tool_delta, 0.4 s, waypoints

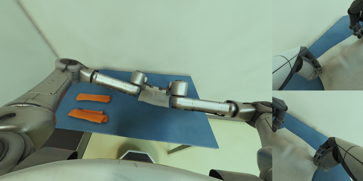R 241 548 421, 1 100 4, 33 -4 94, 0, tips 18 47 131, 23 62 135, 7 62 134, -11 58 132. L 59 556 483, 0 100 1, -32 1 -95, 0, tips 18 -47 132, 21 -62 135, 6 -60 134, -11 -56 131. Base. Head 6 50. Camera 739, 0 77 64, 100 0 0

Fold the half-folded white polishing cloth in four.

R501509465501500497500t502524488i498482492m499491496r500500500 L499500471501500499500t503473485i501519492m500507497r500500500 B500500500 E500500
